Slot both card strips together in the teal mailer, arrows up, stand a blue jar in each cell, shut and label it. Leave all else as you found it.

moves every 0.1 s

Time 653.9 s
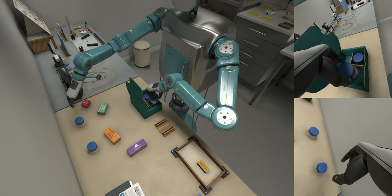C549 R403661384477597509463500407030t515515625i515578625m506543574e458620464 L507677410504599513595500470028t515484624i515426625m506455563e573634338

L498503506
R501501499500500501500
hold
R500500500 L500501499
L501511499500499500500
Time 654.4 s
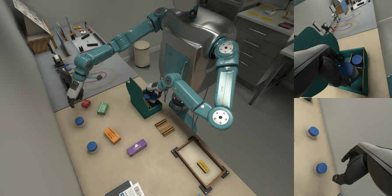C549 R403662384476597509463500407030t515515625i515578625m506543574e458621464 L506678411504599514595500470028t515484624i516426625m506455563e572635339

L501523499
L501529500
L500529500
L500525500
L500519500
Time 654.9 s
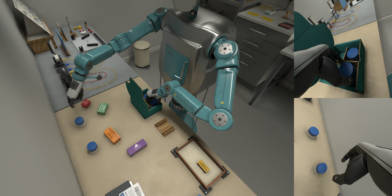C549 R403662384476597509463500407030t515515625i515578625m506543574e458621464 L506691411504599514596500471028t515484624i515426625m506455563e575641341

L500514500
L500510500
L501506500
hold
hold
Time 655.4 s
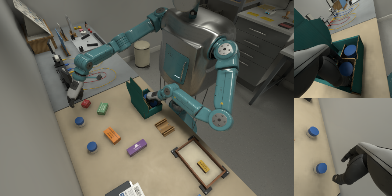C549 R403662384476597509463500407030t515515625i515578625m506543574e458621464 L507696411504599514596500471028t515484624i515426625m506455563e576643342

L500501499499500499500t501494499i500506499
Lt500499500i500501500
L500501500500500500500t500501500i500499500
Lt499502500i500499500
R500500500 L501497500
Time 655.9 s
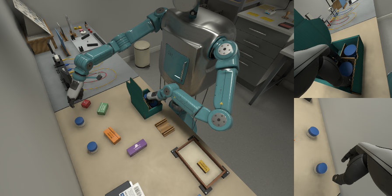C549 R403662384476597509463500407030t515515625i515578625m506543574e458621464 L506696411504599513596500471030t516485624i515424625m506455563e576643343

L501489500
L500479499e496488494
L501470497
L504462490t500499500i500499500m500501505
L508455478m500502507
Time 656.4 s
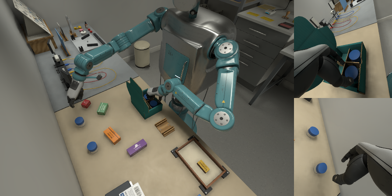C549 R403662384476597509463500407030t515515625i515578625m506543574e458620464 L507684409504599513596500471031t515486624i515424625m506456564e575636339

L510452467m500501507
L509453460t500499500i500499500m500500506
L504456457
L497458455499499500500m500500503
L487463454498498500500
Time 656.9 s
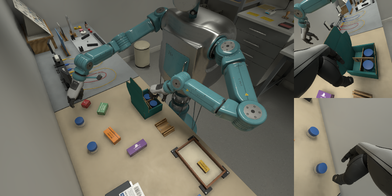C549 R403662384476597509463500407030t515515625i515578625m506543574e458621464 L510660389504599512596500471030t515485624i515422625m506457573e589616330

L475469456497498500500
L462476460497498500500
L452485466496497500500e465493500
L445493472495496500500
L442498477495496501500
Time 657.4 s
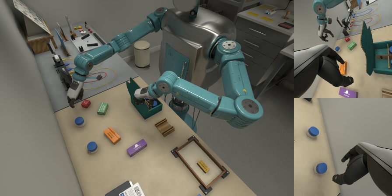C549 R403662384476597509463500407030t515515625i515578625m506543574e458621464 L490648368503600507597498476030t515485624i515422625m506457574e577611330

L441503481494496501500
L440506484494496501500
L439509486494496501500
L438511487494496502500e450498524
L439514488493495502500
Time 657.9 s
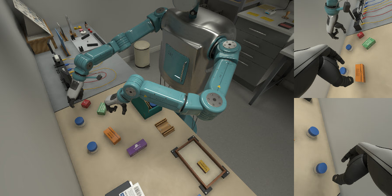C549 R403662384476597509463500407030t515515625i515578625m506543574e458621464 L458651359502600498598497483030t515485624i515422625m506457574e550611339

L440516487492495502500
L448520484491494502500
L464524476488491503500
L479523472487491503500
L486514474488492502500
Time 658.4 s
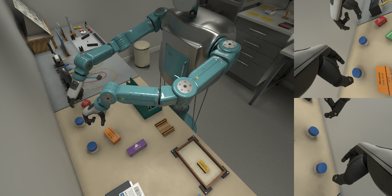C549 R403662384476597509463500407030t515515625i515578625m506543574e458621464 L436661347501598482600498496030t515485624i515422625m506457574e531612355

L490506482491494502500
L494502492
L499501497
hold
hold
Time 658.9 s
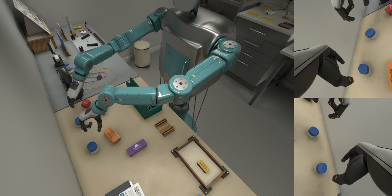C549 R403662384476597509463500407030t515515625i515578625m506543574e458621464 L433662342501597474600500501030t515485624i515422625m506457574e529611357

hold
hold
L499501501
hold
hold
hold
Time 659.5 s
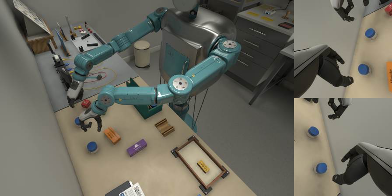C549 R403662384476597509463500407030t515515625i515578625m506543574e458621464 L433662343501597474600500501030t515485624i515422625m506457574e528612358

R500502500 L500502500
R500508500e500510498 L500508500e499513500
R500517500e500522498 L500517500e499527499
R500525499501500499500e499530498 L499525500500500499500e499535499
R499527499e498533498 L499527499e499537497
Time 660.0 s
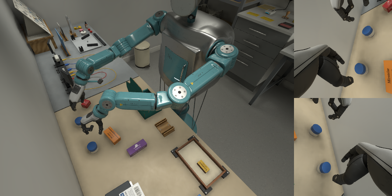C549 R403670383477597510463501407030t515515625i515578625m506543574e458628463 L433670343501597474600499501030t515485624i515422625m506457574e528621358

R499525500e497534500 L500526500e499536496
R499521500e496531501 L500521499e500533495
R500521500e496531501 L500520500e499532495
R500521500e496531501 L500521500e499532495
R500521500e496531501 L500521500e499532495
